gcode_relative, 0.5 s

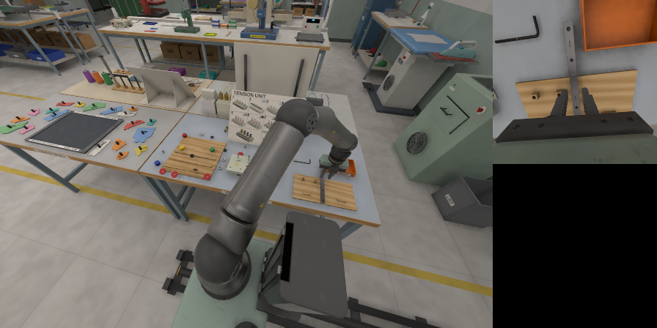R -306 -499 60, 0 0 -100, -100 2 0, 27. Base. Camera -48 76 737, 16 -62 -77, -97 -25 0

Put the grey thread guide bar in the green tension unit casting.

G91 G1 X1.2 Y0.3 Z-35.1
